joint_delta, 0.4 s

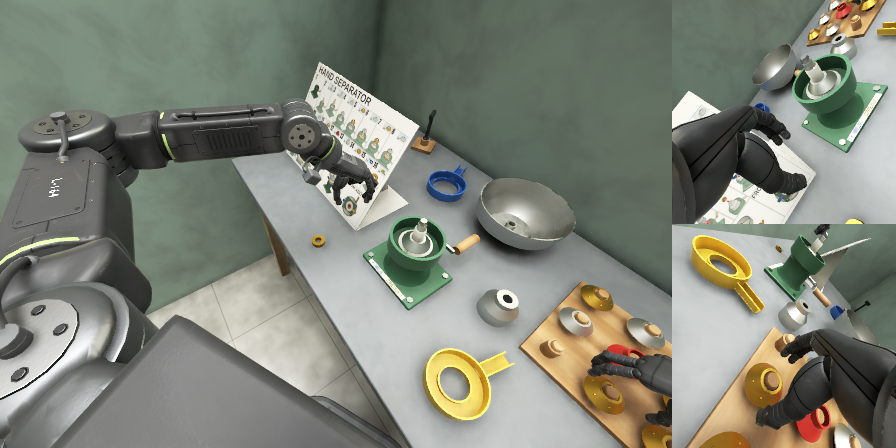R joints 89 88 -114 110 116 -41 -60, 399 -346 825, 0 0 -100, 47 88 0, 70, tips 13 -2 104, 20 80 105, 5 80 105, -9 34 56, -18 32 50. L joints 85 64 -90 111 88 -49 -3, 502 197 923, 0 0 -100, -64 77 0, 46, tips 12 -10 105, 20 -68 105, 5 -69 105, -8 -34 55, -18 -33 50. Torso joints 673. Base. Head 28 50. Camera 121 35 1338, 56 30 -77, 47 -88 0

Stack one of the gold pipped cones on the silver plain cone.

R495495497499499510499501t500500500i500501500m500500500r500500500l501500499 Lt500500500i500500500l500500500 B500500500
